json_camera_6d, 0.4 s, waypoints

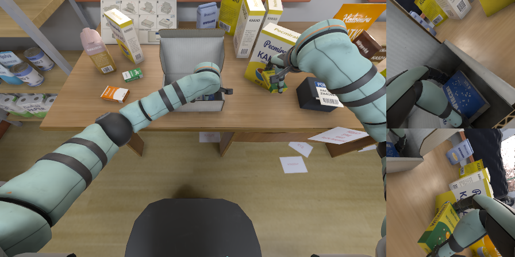R 271 -166 481, 27 41 87, -15 -87 46, 81, tips 12 -12 103, 19 90 104, 3 87 106. L 51 -144 611, 1 47 88, 1 88 -47, 81, tips 13 15 101, 18 -90 103, 4 -91 104. Base. Head 0 48. Camera 1250, 0 -47 -88
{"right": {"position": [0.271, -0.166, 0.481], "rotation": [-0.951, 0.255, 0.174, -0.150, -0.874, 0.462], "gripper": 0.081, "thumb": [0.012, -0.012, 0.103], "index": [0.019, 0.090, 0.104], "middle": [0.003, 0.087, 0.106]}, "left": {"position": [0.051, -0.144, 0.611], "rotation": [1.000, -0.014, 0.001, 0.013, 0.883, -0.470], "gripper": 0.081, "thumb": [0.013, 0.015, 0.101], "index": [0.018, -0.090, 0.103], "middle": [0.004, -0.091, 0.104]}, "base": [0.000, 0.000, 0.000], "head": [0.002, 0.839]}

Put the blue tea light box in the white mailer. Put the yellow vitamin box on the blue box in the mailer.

{"right": {"position": [0.271, -0.166, 0.481], "rotation": [-0.951, 0.256, 0.174, -0.150, -0.874, 0.463], "gripper": 0.073, "thumb": [0.011, 0.000, 0.106], "index": [0.018, 0.083, 0.106], "middle": [0.003, 0.083, 0.106]}, "left": {"position": [0.050, -0.149, 0.599], "rotation": [1.000, -0.014, 0.001, 0.013, 0.883, -0.470], "gripper": 0.081, "thumb": [0.013, 0.012, 0.103], "index": [0.018, -0.091, 0.103], "middle": [0.004, -0.092, 0.104]}, "base": [0.000, 0.000, 0.000], "head": [0.003, 0.839]}
